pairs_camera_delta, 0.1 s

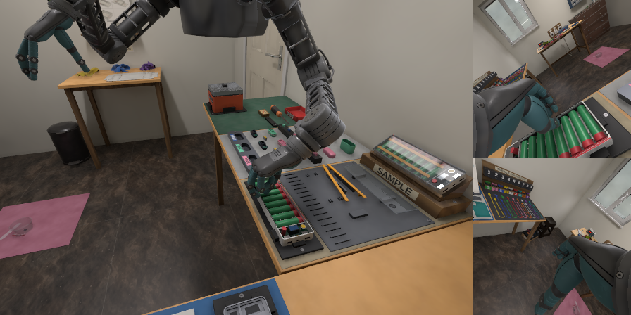R -456 -223 581, 0 85 53, -69 39 -61, 96, tips 15 -12 123, 21 106 124, 4 106 125, -13 107 122. L 66 87 592, -13 85 51, 96 -3 29, 12, tips 15 -34 124, 24 -61 125, 6 -60 125, -10 -42 60. Base. Camera 431, 0 -85 -53

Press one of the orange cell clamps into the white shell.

R: position x=+0 y=+0 z=+0 | L: position x=+0 y=+0 z=+0 thumb thumb_x=+0 thumb_y=+2 thumb_z=+0 index index_x=+0 index_y=+0 index_z=+0 middle middle_x=+0 middle_y=+0 middle_z=+0 ring ring_x=+0 ring_y=+1 ring_z=+5 | base forward=+0 left=+0 turn_left=+0.0
